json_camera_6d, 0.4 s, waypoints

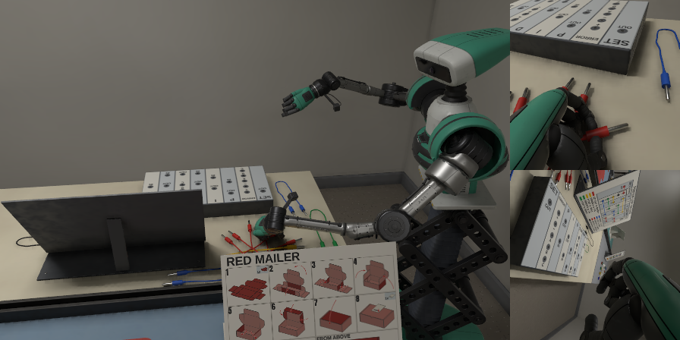R 117 -226 1774, -72 35 60, -47 41 -79, 18, tips 17 24 107, 17 70 108, 6 44 75, -10 40 66, -21 39 60. L 71 225 1524, 38 60 70, 73 27 -63, 1, tips 18 -34 106, 19 -57 108, 6 -44 63, -10 -42 57, -22 -42 52. Base. Camera 924, 0 -88 -48
{"right": {"position": [0.117, -0.226, 1.774], "rotation": [0.518, 0.845, 0.131, -0.465, 0.407, -0.786], "gripper": 0.018, "thumb": [0.017, 0.024, 0.107], "index": [0.017, 0.070, 0.108], "middle": [0.006, 0.044, 0.075], "ring": [-0.010, 0.040, 0.066], "little": [-0.021, 0.039, 0.060]}, "left": {"position": [0.071, 0.225, 1.524], "rotation": [0.566, -0.753, 0.336, 0.731, 0.270, -0.627], "gripper": 0.001, "thumb": [0.018, -0.034, 0.106], "index": [0.019, -0.057, 0.108], "middle": [0.006, -0.044, 0.063], "ring": [-0.010, -0.042, 0.057], "little": [-0.022, -0.042, 0.052]}, "base": [0.000, 0.000, 0.000]}

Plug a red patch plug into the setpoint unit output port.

{"right": {"position": [0.117, -0.226, 1.774], "rotation": [0.518, 0.845, 0.131, -0.465, 0.407, -0.786], "gripper": 0.018, "thumb": [0.017, 0.024, 0.107], "index": [0.016, 0.070, 0.108], "middle": [0.006, 0.044, 0.075], "ring": [-0.010, 0.040, 0.065], "little": [-0.021, 0.039, 0.060]}, "left": {"position": [0.075, 0.177, 1.498], "rotation": [0.660, -0.661, 0.358, 0.691, 0.346, -0.635], "gripper": 0.000, "thumb": [0.018, -0.043, 0.102], "index": [0.020, -0.047, 0.103], "middle": [0.006, -0.044, 0.063], "ring": [-0.011, -0.043, 0.056], "little": [-0.022, -0.042, 0.051]}, "base": [0.000, 0.000, 0.000]}
